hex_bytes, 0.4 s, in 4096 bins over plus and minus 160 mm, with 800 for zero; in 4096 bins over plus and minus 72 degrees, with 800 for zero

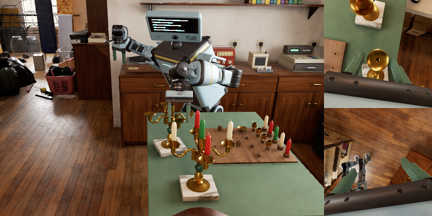R -296 468 2028, 0 100 0, -63 0 78, 110. L 77 508 1117, -1 91 -42, -100 -2 -2, 64. Base. Camera 702, 0 38 93, 100 -1 0

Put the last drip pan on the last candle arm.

80080080080080080000083080279B800800800659800800800
